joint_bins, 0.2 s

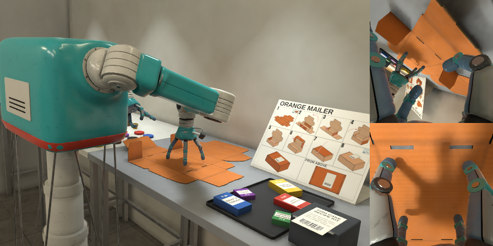R joints 64 31 -72 89 70 -84 -67, 454 -110 33, 0 0 -100, -71 71 0, 125, tips 0 -71 124, 66 0 126, 0 68 125, -71 0 124. L joints 52 62 -61 100 113 -53 -60, 447 183 116, -1 -68 -73, 2 73 -68, 46, tips 0 30 111, 95 0 109, 0 -29 111, -95 0 110. Torso joints 520. Base. Camera -454 -991 448, 70 68 -21, 71 -71 4

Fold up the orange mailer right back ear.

135 136 135 137 137 118 128 255 128 127 127 133 128 126 128 131 127 127 128 128 143 124 124 131 119 115 134 93 128 128 128 128 128 128 128 128 128 128 128 128 128 128 128 128
